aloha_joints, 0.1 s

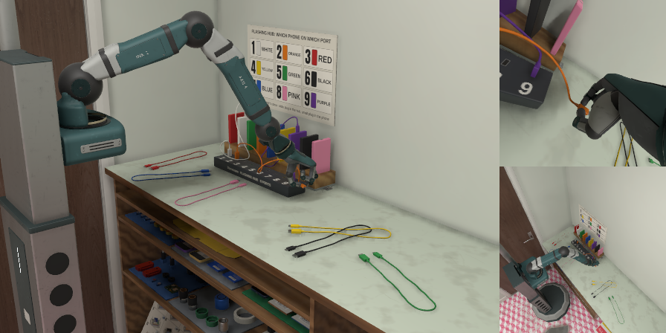R joints 22 61 90 -10 0, 657 -220 56, 2 -1 -100, 93 -37 2, 2, tips 18 35 106, 19 58 108, 7 45 63. Torso joints 741. Base. Camera -550 -1573 732, 56 76 -32, 80 -60 -1
[0.377, 1.070, 1.574, -0.170, 0.003, 0.02, 0.018, 0.035, 0.106, 0.019, 0.058, 0.108, 0.007, 0.045, 0.063, 0.741, 0.000, 0.000, 0.000]

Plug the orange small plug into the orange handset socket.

[0.363, 1.073, 1.576, -0.184, -0.046, 0.00, 0.018, 0.043, 0.102, 0.020, 0.051, 0.104, 0.007, 0.045, 0.063, 0.741, 0.000, 0.000, 0.000]
